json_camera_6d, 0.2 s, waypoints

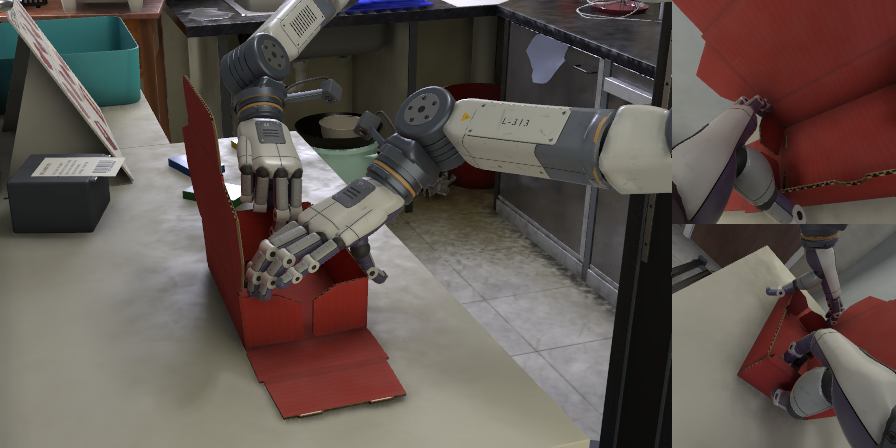R -74 7 1232, -7 97 22, 31 23 -92, 13, tips 13 32 124, 23 61 124, 6 61 124, -10 43 56, -22 41 51. L -22 75 1072, -19 93 31, 83 -2 56, 96, tips 15 36 106, 21 -129 107, 5 -132 107, -13 -130 104, -30 -124 84. Base. Camera 1311, 0 -92 -39
{"right": {"position": [-0.074, 0.007, 1.232], "rotation": [0.948, 0.000, 0.317, 0.309, 0.227, -0.924], "gripper": 0.013, "thumb": [0.013, 0.032, 0.124], "index": [0.023, 0.061, 0.124], "middle": [0.006, 0.061, 0.124], "ring": [-0.010, 0.043, 0.056], "little": [-0.022, 0.041, 0.051]}, "left": {"position": [-0.022, 0.075, 1.072], "rotation": [-0.527, -0.365, 0.767, 0.829, -0.019, 0.559], "gripper": 0.096, "thumb": [0.015, 0.036, 0.106], "index": [0.021, -0.129, 0.107], "middle": [0.005, -0.132, 0.107], "ring": [-0.013, -0.130, 0.104], "little": [-0.030, -0.124, 0.084]}, "base": [0.000, 0.000, 0.000]}

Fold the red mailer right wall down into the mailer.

{"right": {"position": [-0.075, 0.008, 1.229], "rotation": [0.949, 0.009, 0.314, 0.303, 0.239, -0.922], "gripper": 0.013, "thumb": [0.013, 0.034, 0.123], "index": [0.023, 0.062, 0.124], "middle": [0.006, 0.061, 0.124], "ring": [-0.010, 0.043, 0.056], "little": [-0.021, 0.041, 0.052]}, "left": {"position": [-0.021, 0.080, 1.075], "rotation": [-0.525, -0.366, 0.768, 0.836, -0.053, 0.547], "gripper": 0.096, "thumb": [0.016, 0.036, 0.106], "index": [0.021, -0.130, 0.107], "middle": [0.006, -0.123, 0.112], "ring": [-0.012, -0.131, 0.104], "little": [-0.031, -0.126, 0.083]}, "base": [0.000, 0.000, 0.000]}
